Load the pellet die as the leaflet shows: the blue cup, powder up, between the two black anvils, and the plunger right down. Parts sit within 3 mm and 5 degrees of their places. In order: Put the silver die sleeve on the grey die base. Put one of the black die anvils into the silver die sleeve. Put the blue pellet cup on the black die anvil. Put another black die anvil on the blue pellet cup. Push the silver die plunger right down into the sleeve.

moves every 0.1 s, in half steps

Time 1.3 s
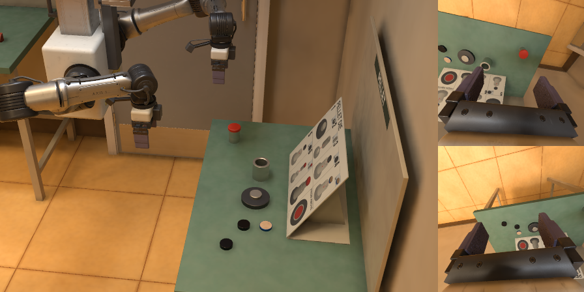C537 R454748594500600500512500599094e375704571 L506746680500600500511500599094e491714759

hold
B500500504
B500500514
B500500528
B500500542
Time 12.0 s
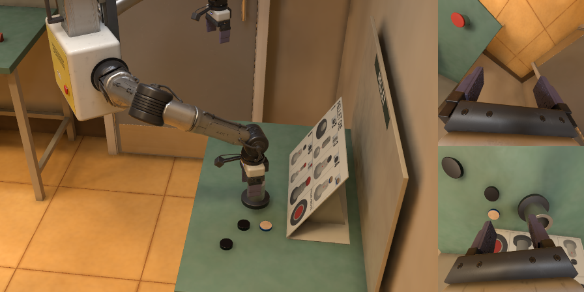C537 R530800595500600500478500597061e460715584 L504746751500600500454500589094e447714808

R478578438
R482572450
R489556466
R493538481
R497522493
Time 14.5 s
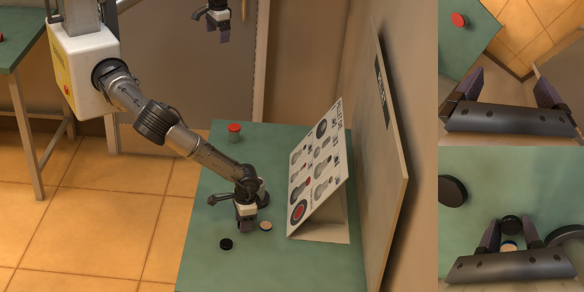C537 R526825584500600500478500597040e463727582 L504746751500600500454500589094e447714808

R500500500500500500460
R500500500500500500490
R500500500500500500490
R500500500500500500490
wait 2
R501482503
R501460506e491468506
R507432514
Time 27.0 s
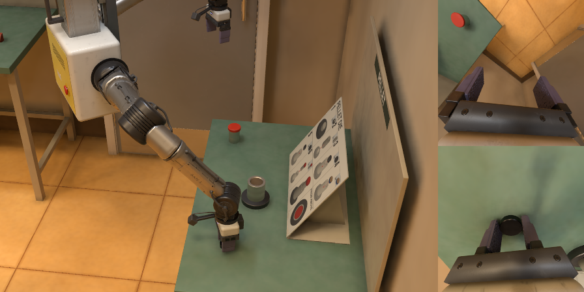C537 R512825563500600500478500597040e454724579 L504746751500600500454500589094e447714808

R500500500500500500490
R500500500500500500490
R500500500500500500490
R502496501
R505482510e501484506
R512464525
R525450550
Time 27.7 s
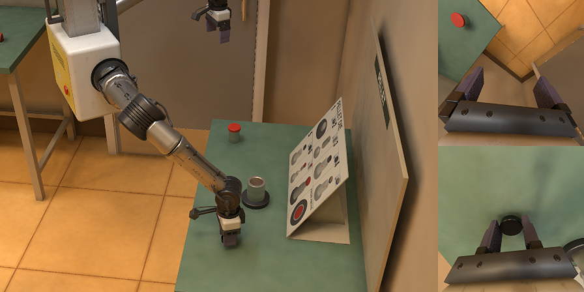C537 R514820567500600500478500598040e454721580 L504746751500600500454500589094e447714808

R535440571
R540440586
R544442590
R544448590
R545452592
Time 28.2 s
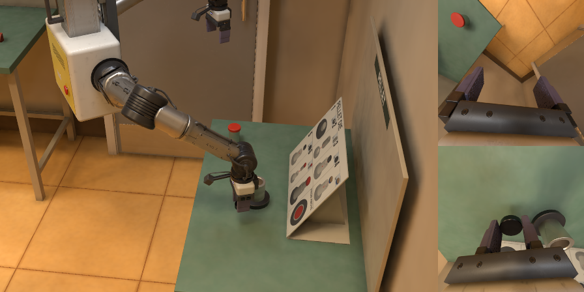C537 R523807587500600500478500598040e456715583 L504746751500600500454500589094e447714808

R545456596
R545462596
R544472590e539520509
R540486581e542528508
R528502559
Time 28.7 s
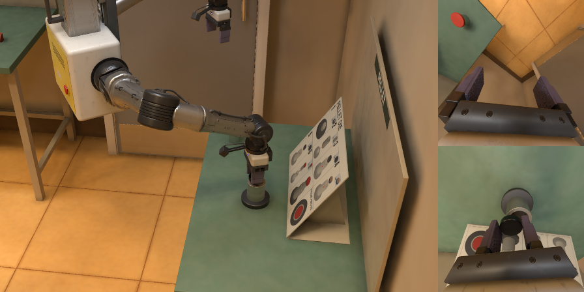C537 R535799612500600500478500597040e465719585 L504746751500600500454500589094e447714808

R516514534
R506516513
R502512501
R501504498
hold
hold
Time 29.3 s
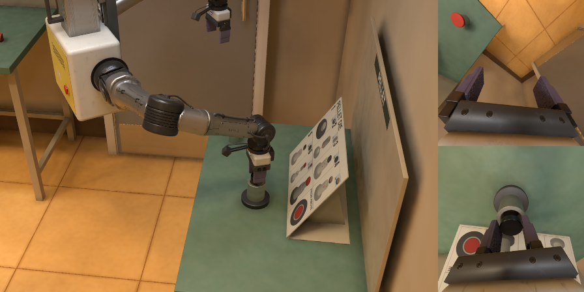C537 R537802615500600500478500598040e468723585 L504746751500600500454500589094e447714808

R500508500
R500518500500498500500
R499520502500488500500
R500514500500476500500
R498508499500468500500
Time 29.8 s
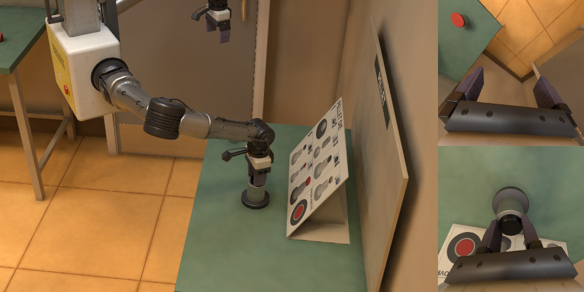C537 R537805615500600500467500594040e468725585 L504746751500600500454500589094e447714808

R499508497500466500522
R500506500500476500500
hold
hold
hold
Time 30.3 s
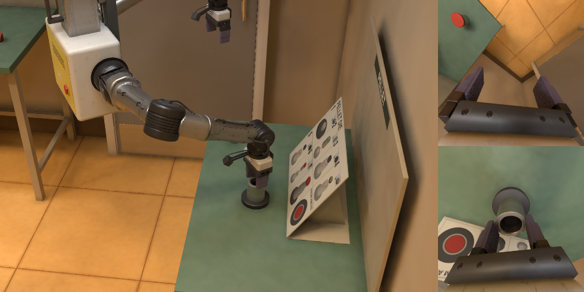C537 R537806615500600500454500589052e468727584 L504746751500600500454500589094e447714808

hold
hold
hold
R497484512500500500505
R495470530
R490466560
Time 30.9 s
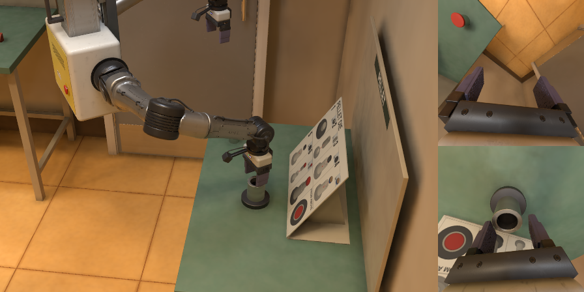C537 R536804617500600500454500589062e468725585 L504746751500600500454500589094e447714808

R484472587e515506507
R480480604
R480488608
R482492598500500500500e536544511
R484496583e539492528
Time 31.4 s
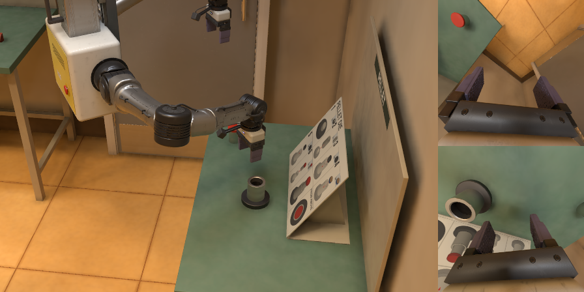C537 R531798642500600500454500589067e475733587 L504746751500600500454500589094e447714808

R485496581e544446546
R485498593
R481500607
R480504611
R480506611
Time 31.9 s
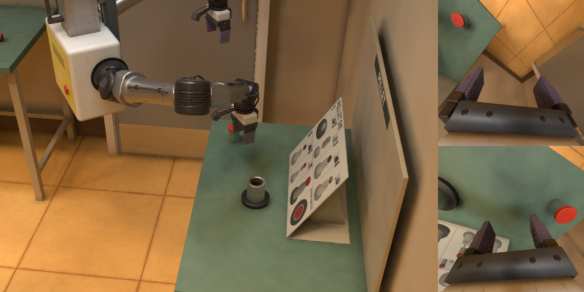C537 R527798664500600499454501589067e489717604 L504746751500600500454500589094e447714808

R479508610
R480510608
R481514600
R484518583
R491518558
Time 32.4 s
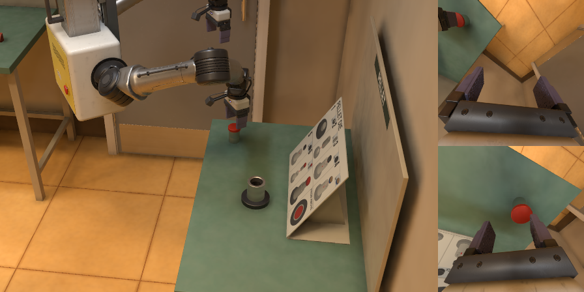C537 R521802693500600499454500589067e501709629 L504746751500600500454500589094e447714808

R495516533
R500512512
R501508503
hold
hold
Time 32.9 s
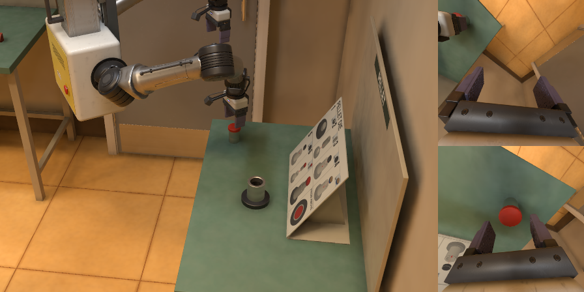C537 R520805697500600500454500589067e504709634 L504746751500600500454500589094e447714808

R501516498
R502530497
R499540497
R500540500
R500536500
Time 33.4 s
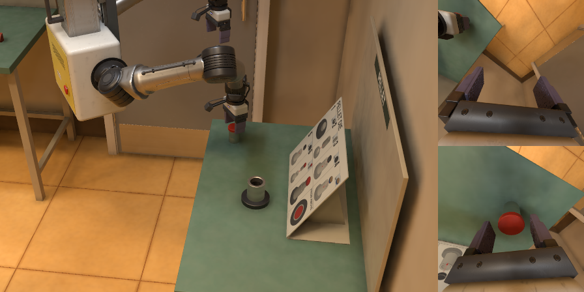C537 R520812697500600500454500589067e506713637 L504746751500600500454500589094e447714808

R500528500500500500460
R500518500500500500460
R500510500500500500460
hold
R500502500500500500460
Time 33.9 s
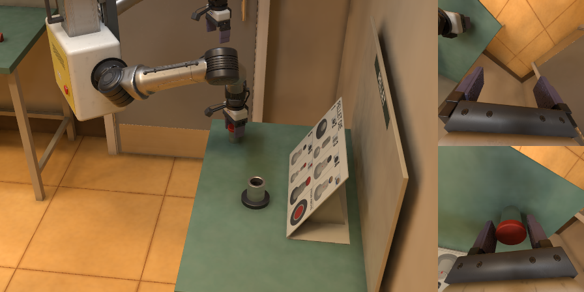C537 R520817697500600500454500589053e507715638 L504746751500600500454500589094e447714808

R500500500500500500460
R500500500500500500490
R501500498500500500490
R501500498500500500490
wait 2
R504490483
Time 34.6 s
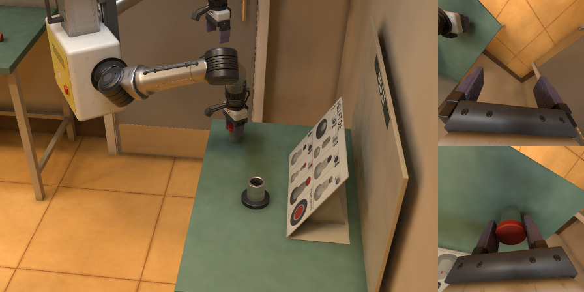C537 R520817697500600500454500589048e507715638 L504746751500600500454500589094e447714808

R509476461
R515460433
R519446412
R520446399
R521450394
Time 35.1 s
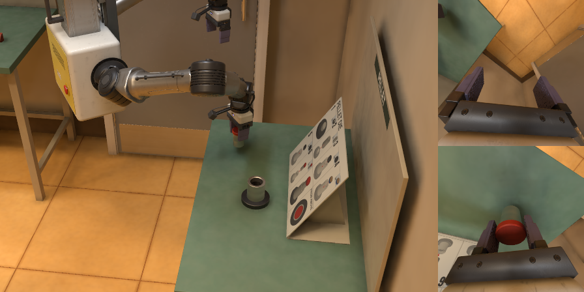C537 R524806676500600500454500589048e498714618 L504746751500600500454500589094e447714808

R521456394
R523458395
R523458395e430552406
R523460395e431568415
R520464403e437570428
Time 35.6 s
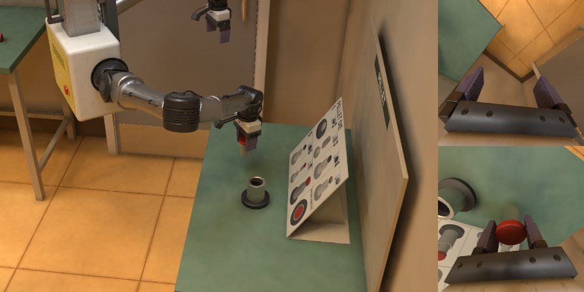C537 R530797649500600500454500589048e480725592 L504747751500600500454500589094e447714808

R517470415e451524458
R518472417e456482476
R523470403e457456486
R524470394e459454490
R522478397e466460494
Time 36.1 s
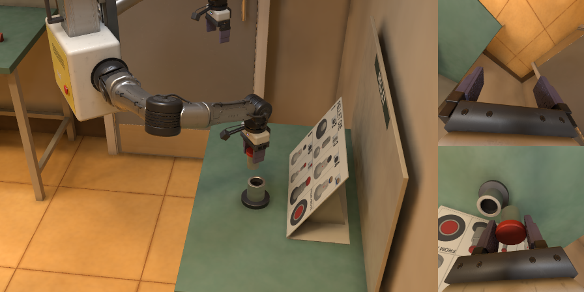C537 R535791625500600500454500589048e468723585 L504746751500600500454500589094e447714808

R517490415
R512504446
R507510471
R502510489
R502504497
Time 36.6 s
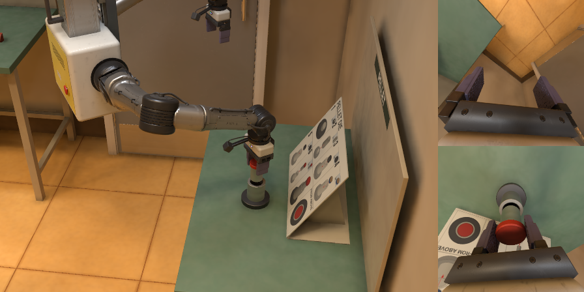C537 R536793615500600500454500589048e465721584 L504746751500600500454500589094e447714808

hold
hold
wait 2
R500504500
R502512501
R502514501500504500500
